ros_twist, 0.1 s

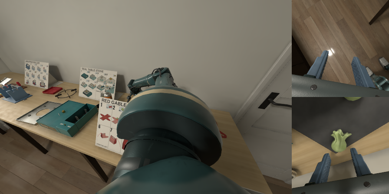R 297 -765 59, -10 -44 -89, 97 -24 1, 43. L 460 250 119, 36 -17 -92, -71 -69 -15, 50. Base. Head -74 35. Camera 52 -84 587, 22 -79 -58, -96 -27 0

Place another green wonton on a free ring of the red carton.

right_twist: {linear: {x: -0.008, y: -0.010, z: -0.094}, angular: {x: 0.00, y: 0.00, z: 0.00}}
right_gripper: {position: 0.042}
left_twist: {linear: {x: 0.000, y: 0.000, z: 0.000}, angular: {x: 0.00, y: 0.00, z: 0.00}}
left_gripper: {position: 0.050}
cmd_vel: {linear: {x: 0.000, y: 0.000}, angular: {z: 0.00}}
head: {pan: 0.00, tilt: 0.00}
